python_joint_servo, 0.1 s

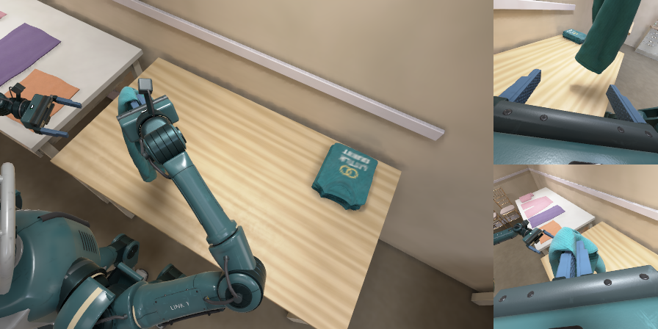R joints 119 49 -76 107 -65 48 5, 444 -41 1328, 43 83 -37, 89 -45 1, 5. L joints 111 102 -112 116 -24 52 -77, 392 301 1077, 42 -87 -26, -90 -44 0, 110. Torso joints 379. Base. Camera 192 -465 1844, 41 21 -89, 51 -86 3
right.servo_j([2.072, 0.856, -1.335, 1.865, -1.133, 0.840, 0.090])
right.gripper.move(0.005)
left.servo_j([1.932, 1.783, -1.956, 2.017, -0.416, 0.900, -1.352])
left.gripper.move(0.110)
torso.move(0.379)
base.move(0.000, 0.000, 0.000)

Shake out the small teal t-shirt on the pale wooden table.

right.servo_j([2.166, 0.798, -1.349, 1.805, -1.163, 0.815, 0.190])
right.gripper.move(0.007)
left.servo_j([1.933, 1.783, -1.951, 2.017, -0.418, 0.902, -1.346])
torso.move(0.377)
